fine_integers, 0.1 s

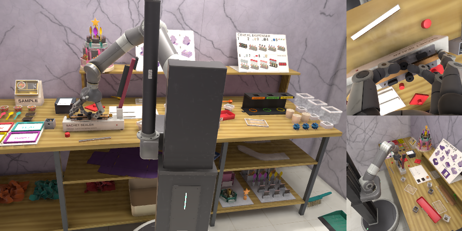R 428 495 92, 4 15 -99, 26 95 15, 16, tips 0 -22 158, 30 95 176, 0 17 161, -30 95 176. Base. Camera -1008 150 739, 91 -8 -40, -6 -100 7
42806,49532,9198,4122,30877,2414,1611,0,-2192,15848,3034,9503,17611,0,1749,16116,-3034,9507,17603,0,0,0

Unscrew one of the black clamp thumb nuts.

42865,49527,9077,9847,29254,2294,2331,0,-2592,15848,3034,9482,17619,0,2149,16116,-3034,9466,17621,5,0,-2
